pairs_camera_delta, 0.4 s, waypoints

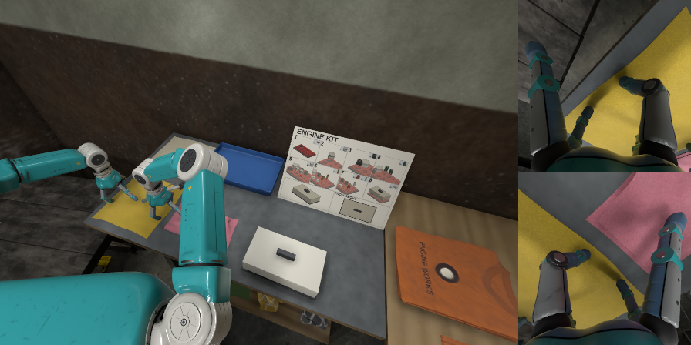R -365 146 909, -3 69 72, -36 67 -65, 57, tips 0 -35 123, 93 0 112, 0 35 123, -95 0 110. L -576 86 956, -4 68 73, 35 -68 65, 55, tips 0 35 123, 91 0 113, 0 -34 123, -93 0 112. Base. Camera 782, 3 -69 -72

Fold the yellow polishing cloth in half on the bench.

R: position x=-2 y=+2 z=+4 rotation rx=+0.0 ry=+0.1 rz=-0.2 grip=-26 thumb thumb_x=+0 thumb_y=+15 thumb_z=-4 index index_x=+2 index_y=+0 index_z=-1 middle middle_x=+0 middle_y=-20 middle_z=-5 ring ring_x=+1 ring_y=+0 ring_z=+0 | L: position x=+1 y=+2 z=+2 rotation rx=+0.1 ry=+0.1 rz=+0.0 grip=-11 thumb thumb_x=+0 thumb_y=-9 thumb_z=+0 index index_x=+6 index_y=+0 index_z=-5 middle middle_x=+0 middle_y=+1 middle_z=+0 ring ring_x=-4 ring_y=+0 ring_z=-3 | base forward=+0 left=+0 turn_left=+0.0
